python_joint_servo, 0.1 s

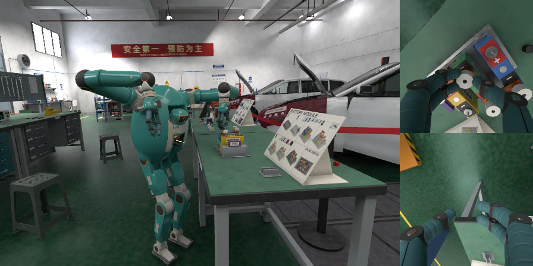R joints 72 113 -53 122 94 -77 -87, 395 -449 205, 28 -16 -95, -46 84 -28, 31, tips 0 -25 146, 12 24 147, -12 24 147. L joints 93 48 -62 105 -86 96 165, 434 77 152, 0 -3 -100, 3 100 -3, 17, tips 0 17 145, 12 -17 146, -12 -17 146. Torso joints 469. Base. Camera 1101 -1073 378, -58 79 -19, 81 59 -3
right.servo_j([1.254, 1.970, -0.929, 2.129, 1.641, -1.346, -1.514])
right.gripper.move(0.031)
right.move_thumb(0.000, -0.025, 0.146)
right.move_index(0.012, 0.024, 0.147)
right.move_middle(-0.012, 0.024, 0.147)
left.servo_j([1.626, 0.842, -1.086, 1.840, -1.508, 1.681, 2.886])
left.gripper.move(0.017)
left.move_thumb(0.000, 0.017, 0.145)
left.move_index(0.012, -0.017, 0.146)
left.move_middle(-0.012, -0.017, 0.146)
torso.move(0.469)
base.move(0.000, 0.000, 0.000)

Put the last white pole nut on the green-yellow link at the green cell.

right.servo_j([1.254, 1.969, -0.929, 2.129, 1.641, -1.347, -1.513])
left.servo_j([1.619, 0.842, -1.089, 1.843, -1.515, 1.674, 2.885])
left.gripper.move(0.002)
left.move_thumb(0.000, 0.007, 0.141)
left.move_index(0.012, -0.009, 0.143)
left.move_middle(-0.012, -0.009, 0.143)
